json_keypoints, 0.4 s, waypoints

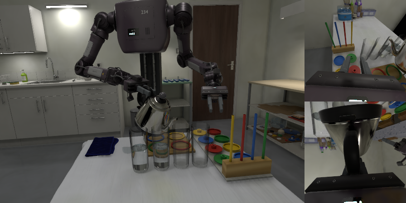R 401 108 267, 56 79 -25, -81 58 0, 18. L 355 376 187, 84 1 -55, 1 -100 0, 30. Base. Camera 1125 280 395, -95 -22 -22, -21 98 -4
{"right": {"points": [333.1, 13.7, 297.0, 416.2, 97.1, 267.0, 385.3, 119.2, 267.0]}, "left": {"points": [254.9, 375.0, 253.0, 355.5, 350.9, 187.3, 355.1, 401.0, 187.5]}, "base": [0.0, 0.0, 0.000]}

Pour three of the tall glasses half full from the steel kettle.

{"right": {"points": [331.0, 14.0, 298.0, 408.7, 101.5, 269.6, 392.2, 113.7, 269.5]}, "left": {"points": [254.5, 372.2, 253.3, 355.5, 350.0, 187.5, 354.5, 400.2, 188.2]}, "base": [0.4, -0.7, 0.000]}
